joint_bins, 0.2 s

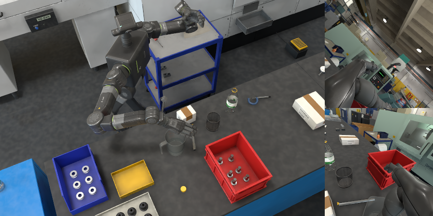R joints 111 84 -94 104 -84 56 -145, 473 -379 214, 15 41 -90, 99 -11 12, 96, tips 15 -37 106, 21 130 107, 4 131 108, -12 131 105, -31 125 84. L joints 72 42 -16 128 67 -56 112, 358 90 524, 7 -99 9, -96 -9 -25, 96, tips 15 12 123, 21 -106 124, 4 -106 125, -13 -107 122, -28 -104 102. Torso joints 386. Camera 752 -1236 1641, -24 53 -81, 93 36 -5

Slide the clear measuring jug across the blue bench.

127 134 131 118 137 148 105 255 128 128 128 128 128 128 128 128 128 128 128 128 128 128 128 128 128 128 128 128 128 128 255 128 128 128 128 128 128 128 128 128 128 128 128 128 128 128 128
